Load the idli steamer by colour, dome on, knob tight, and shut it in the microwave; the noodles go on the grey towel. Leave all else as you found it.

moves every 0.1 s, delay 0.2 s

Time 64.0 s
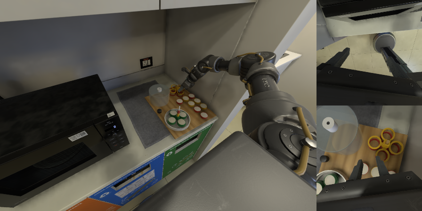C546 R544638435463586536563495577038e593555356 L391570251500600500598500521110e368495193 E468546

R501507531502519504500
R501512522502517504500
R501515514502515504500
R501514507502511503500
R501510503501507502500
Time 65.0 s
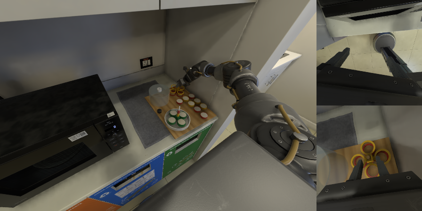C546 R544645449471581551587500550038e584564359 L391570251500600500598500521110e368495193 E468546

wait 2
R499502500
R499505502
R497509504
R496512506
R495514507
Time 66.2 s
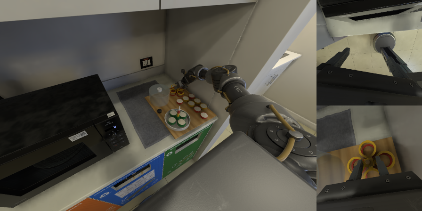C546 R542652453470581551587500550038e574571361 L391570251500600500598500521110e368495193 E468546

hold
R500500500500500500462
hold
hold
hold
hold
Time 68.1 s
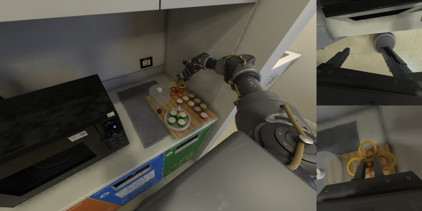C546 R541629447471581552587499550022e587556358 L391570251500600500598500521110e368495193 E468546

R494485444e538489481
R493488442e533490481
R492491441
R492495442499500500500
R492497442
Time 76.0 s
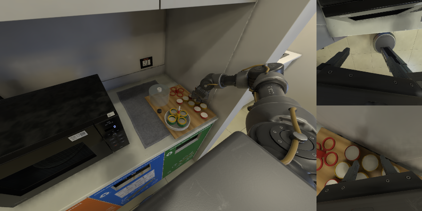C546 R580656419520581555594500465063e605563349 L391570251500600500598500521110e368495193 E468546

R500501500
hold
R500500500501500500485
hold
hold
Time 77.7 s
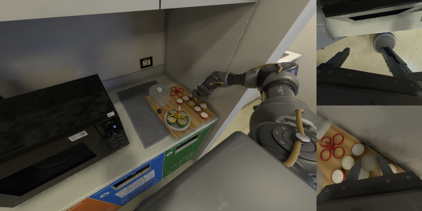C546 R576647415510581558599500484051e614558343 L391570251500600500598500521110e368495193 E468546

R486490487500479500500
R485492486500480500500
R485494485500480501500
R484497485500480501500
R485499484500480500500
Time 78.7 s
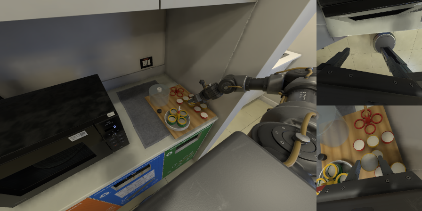C546 R561642400469581550585499553051e626557331 L391570251500600500598500521110e368495193 E468546

R485500483500480501500
R485500483500480501500
R485500482500480500500
R485500482500480500500
R485500481500480500500
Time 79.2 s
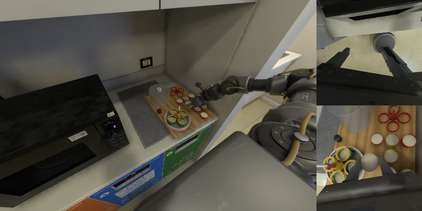C546 R553642392453581536561500579051e627557330 L391570251500600500598500521110e368495193 E468546

R486500482500480500500
R486500482499480500500
R487499483499481500500
R488499485500484500500
R492500489500488500500e496497506
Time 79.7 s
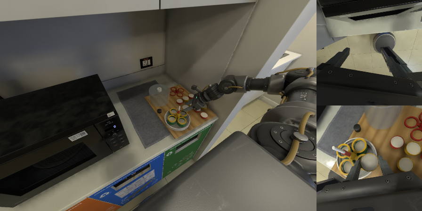C546 R546642382444581518530500595051e625557332 L391570251500600500598500521110e368495193 E468546

R495500492500492500500
R497499497500496500500
hold
R500500500
hold
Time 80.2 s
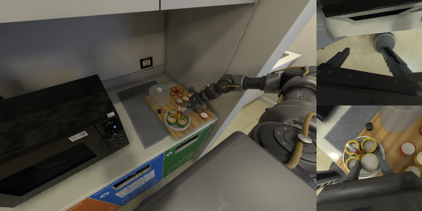C546 R543642379442581510517500598051e624557333 L391570251500600500598500521110e368495193 E468546

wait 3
R500501499
R499503499
R499508499
R500511500
R500510500
R500508500
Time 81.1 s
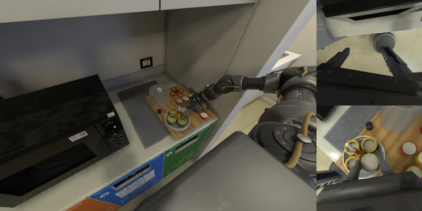C546 R543645379442581510517500598051e623557334 L391570251500600500598500521110e368495193 E468546

R500505500
R500503500
hold
R500501500
R500501500
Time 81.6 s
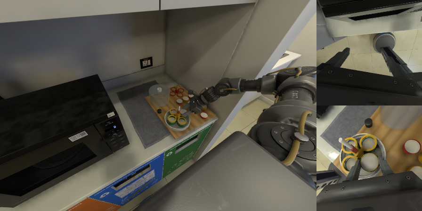C546 R543648379442581510518500598051e622558335 L391570251500600500598500521110e368495193 E468546

hold
hold
R500500499500500500511
hold
hold
hold
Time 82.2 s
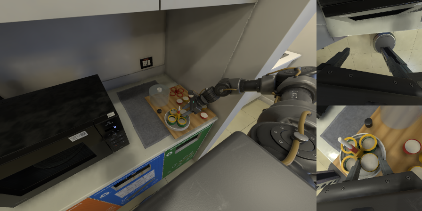C546 R543648379442581510518500598052e622558335 L391570251500600500598500521110e368495193 E468546

hold
hold
R500496500
R501492501
R504488503500498498500
R508488505501496495500
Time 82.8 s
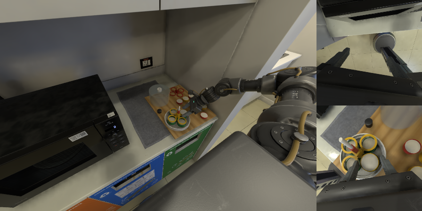C546 R543646379442581510517500598062e623558334 L391570251500600500598500521110e368495193 E468546

R515492509501494492500
R521497512502492489500
R526502515502490487500
R528506516502489486500
R530509516501489485500e485494515
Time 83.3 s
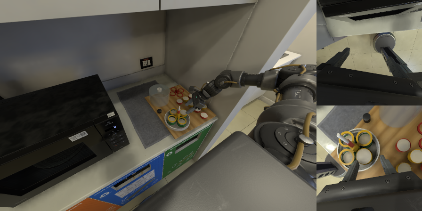C546 R552644384454588506506496600062e621556336 L391570251500600500598500521110e368495193 E468546

R531509516502489484500
R531508517502489484500
R532508516502488485500
R532508516502488485500
R532508516502489485500
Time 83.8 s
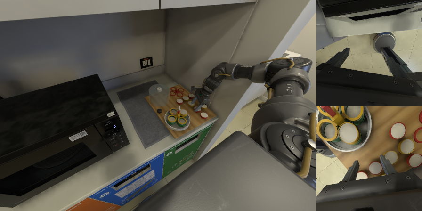C546 R569648393479598502482494598062e613553343 L391570251500600500598500521110e368495193 E468546

R531508517502489485500
R530508517502489485500
R528507515502490486500
R525505513502491488500
R519504510502494491500
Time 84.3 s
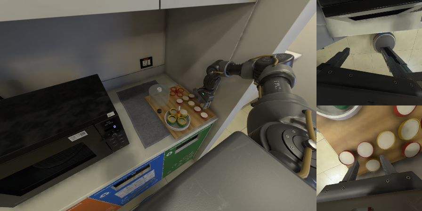C546 R584652401504600504463498593062e605553349 L391570251500600500598500521110e368495193 E468546

R511502506501496494500
R506501503
hold
hold
hold
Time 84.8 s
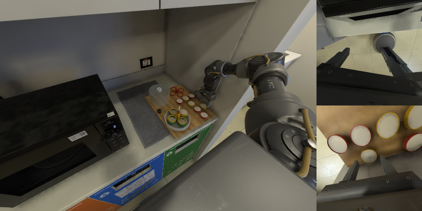C546 R589653403511599505458500591062e602554351 L391570251500600500598500521110e368495193 E468546

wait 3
R500503499
R499507499
R499512500
R499513501
R500512500
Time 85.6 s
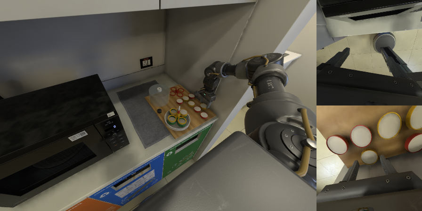C546 R588655403511599505458500591062e602555352 L391570251500600500598500521110e368495193 E468546

R500509500
R500505500
hold
hold
R500499500500500499486
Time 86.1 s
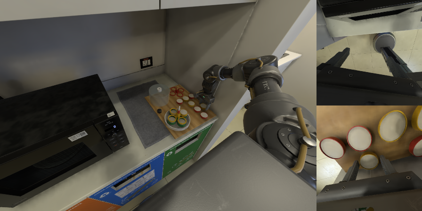C546 R588659403511599505458500591062e600557352 L391570251500600500598500521110e368495193 E468546

hold
hold
hold
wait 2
R500496500
R500490500
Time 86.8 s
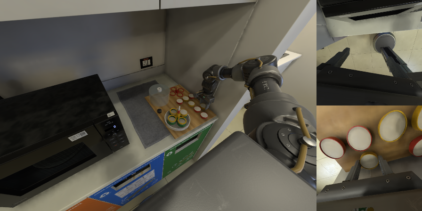C546 R588659403511599505458500591051e600557352 L391570251500600500598500521110e368495193 E468546

R500478500
R500468499e508481496
R500456499500501500500
R499450499500502500500
R500445500500502500500
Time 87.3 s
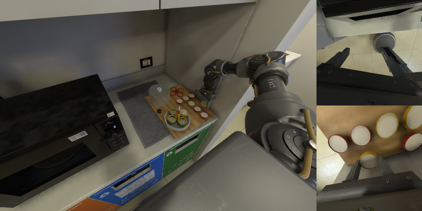C546 R588647403511599505458500591051e603550350 L391570251500600500598500521110e368495193 E468546

R500444500500502500500
R497446499e502472495
R493451496499502500500e497469497
R484460491499502499500e495473498
R473472485500502499500e494478499
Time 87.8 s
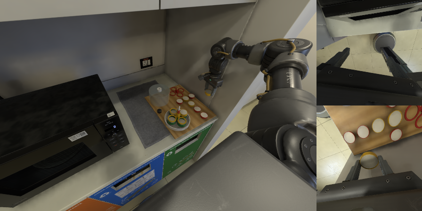C546 R586617402511599505462499592051e606538347 L391570251500600500598500521110e368495193 E468546

R462486479500502500500e493485501
R455495474499503500500e489489504
R451500472e484489507
R449500472500502501500e479485508
R448500472500502501500e477486509
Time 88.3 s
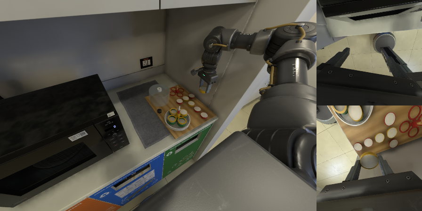C546 R566612391512599505465500594051e601529348 L391570251500600500598500521110e368495193 E468546

R449500471e472489511
R449501471499502501500
R449500472499502501500
R450502472499502500500
R453504474500502500500
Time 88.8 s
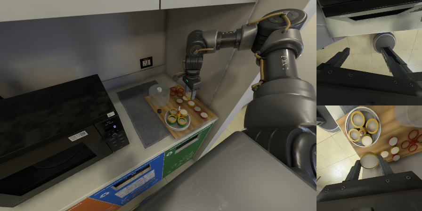C546 R540612376512599504468500595051e587524354 L391570251500600500598500521110e368495193 E468546

R461513478500502501500
R471524484500502501500e472509510
R484538491500502501500e478518510
R493548496500502501500
R499550499500502501500
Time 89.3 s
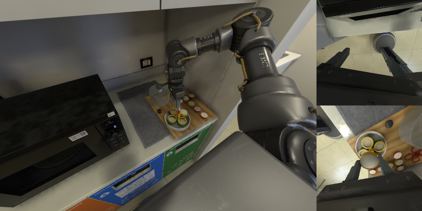C546 R525624368512599504472500596051e571526360 L391570251500600500598500521110e368495193 E468546

R501546500500502500500
R501534500
R500521500
R499509500
hold
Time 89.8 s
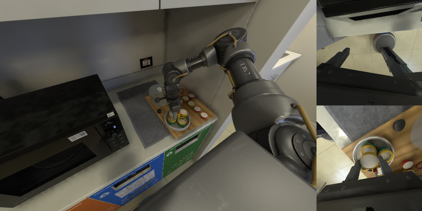C546 R525641367512599503474500597051e567539363 L391570251500600500598500521110e368495193 E468546

hold
hold
hold
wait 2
R499502499
R498506498
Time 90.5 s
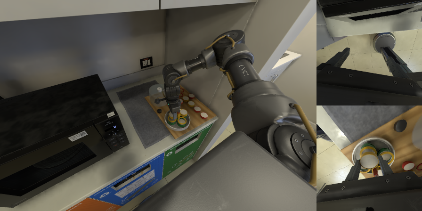C546 R525642368512599503474500597051e567540363 L391570251500600500598500521110e368495193 E468546

R498510499
R499512499
R500511500
R500508500
R501505500
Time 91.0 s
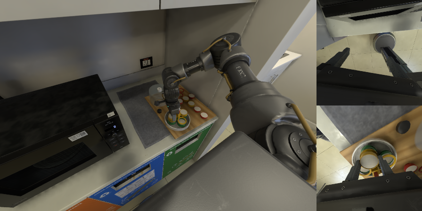C546 R524647367512599503474500597051e565543363 L391570251500600500598500521110e368495193 E468546

R501503499
hold
R500501500
hold
hold
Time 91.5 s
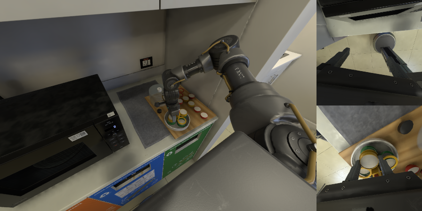C546 R524649367512599504474500597051e565544364 L391570251500600500598500521110e368495193 E468546

hold
R500500500500500500511
hold
hold
hold
hold
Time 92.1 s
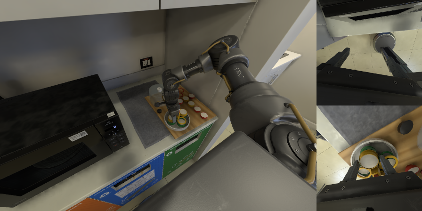C546 R524649367512599504474500597062e565544364 L391570251500600500598500521110e368495193 E468546

hold
R500495500
R499490501500501500500
R495484505500504500500
R491480511500507500500
R489481521500512500500
R492485530500516500500
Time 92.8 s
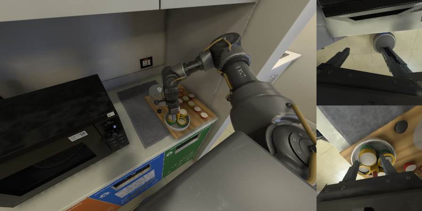C546 R522643370512599503479500598062e564541364 L391570251500600500598500521110e368495193 E468546

R503493536500518500500
R515499537500519500500
R527505535500520500500
R534508531500520501500
R539511527500520500500
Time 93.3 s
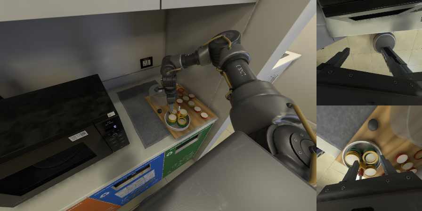C546 R526640386512599498510500599062e565541363 L391570251500600500598500521110e368495193 E468546

R541513524501520500500
R542514522501520500500
R542513522501520500500
R541513522500519500500
R541513523500519500500
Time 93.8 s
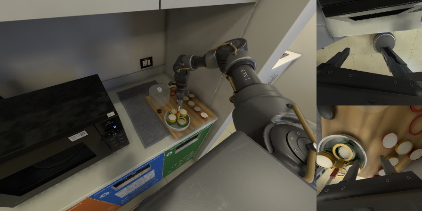C546 R548647400510599494548500588062e574547362 L391570251500600500598500521110e368495193 E468546

R539513521500518500500
R533511518501516500500
R525508513501512499500
R516505509501508499500
R507502504
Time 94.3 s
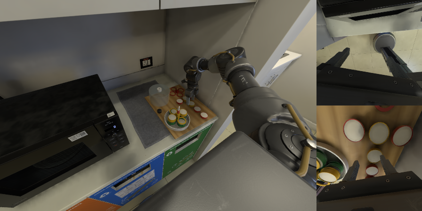C546 R564652408509599492569500573062e575555362 L391570251500600500598500521110e368495193 E468546

hold
hold
hold
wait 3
R500503500
R500507500
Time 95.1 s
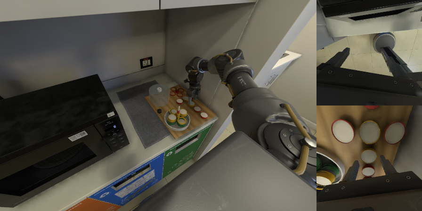C546 R566653410509599492571500571062e575555362 L391570251500600500598500521110e368495193 E468546

R500511501
R500513501
R500513500499500500500
R500509500
R500505500
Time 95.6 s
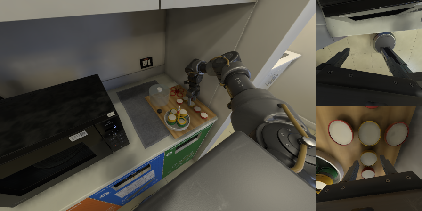C546 R566658410509599491571500571062e572559363 L391570251500600500598500521110e368495193 E468546

hold
hold
R500500499500500500486
hold
hold
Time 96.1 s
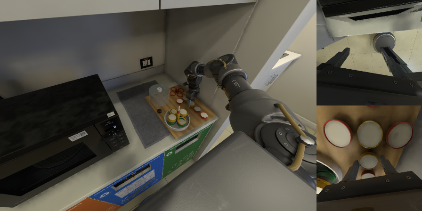C546 R566659410509599491571500571058e572561363 L391570251500600500598500521110e368495193 E468546

hold
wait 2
R500495500
R499489500
R494482497500501500500
R488478492500503500500
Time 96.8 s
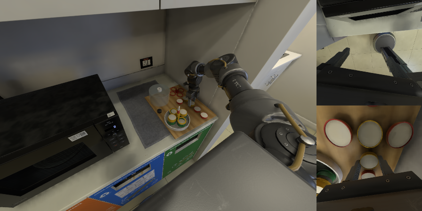C546 R566657410509599491571500571051e572559362 L391570251500600500598500521110e368495193 E468546

R477477484500506500500
R467479477500508500500
R458482472500510500500
R454485470500511500500
R452488470499512500500e492490503
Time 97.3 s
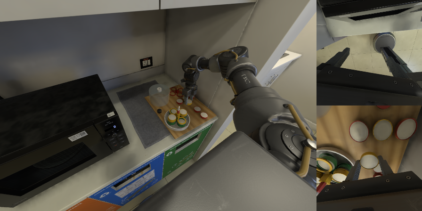C546 R553647401508599491578500562051e577551362 L391570251500600500598500521110e368495193 E468546

R452489471499512501500e488490503
R458492473499511501500
R467495474500510500500e491496502
R479498479500507500500e493495501
R489499485500504500500e497495500
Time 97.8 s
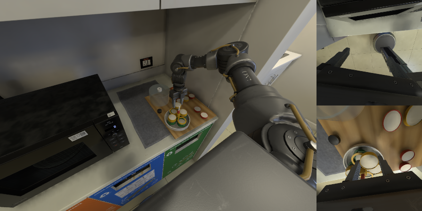C546 R531642387506599489589500546051e573548363 L391570251500600500598500521110e368495193 E468546

R496500492499502500500e499497500
hold
hold
hold
hold
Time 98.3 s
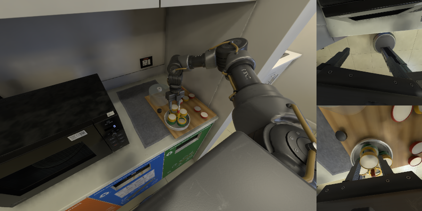C546 R528641383505599489591500542051e571546363 L391569251500600500598500521110e368494193 E468546

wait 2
R500503499
R499507498
R499511498
R499512499
R500511499
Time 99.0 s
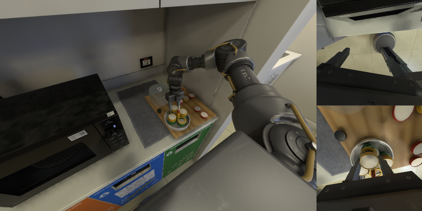C546 R528645382505599489591500542051e571547363 L391569251500600500598500521110e368494193 E468546

R500508500
R500505500
R500505500
R501505500
R501505500
